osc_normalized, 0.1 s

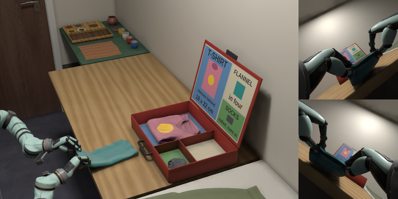R 569 -51 833, 77 38 -52, 54 6 84, 0, tips 13 29 105, 19 42 105, 4 43 106. L 558 41 838, 77 -37 -52, -53 6 -84, 0, tips 13 -28 105, 18 -41 105, 3 -39 106. Base. Camera 352 -1330 1882, 31 80 -51, 93 -38 -2

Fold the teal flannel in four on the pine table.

[0.001, -0.001, 0.068, 0.001, 0.047, 0.004, 1.00, 0.000, 0.000, 0.000, 0.000, 0.000, 0.000, 0.000, 0.000, 0.000, 0.004, 0.004, 0.066, 0.000, 0.059, 0.001, 1.00, 0.000, 0.000, 0.000, 0.000, 0.000, 0.000, 0.000, 0.000, 0.000, 0.000, 0.000, 0.000]
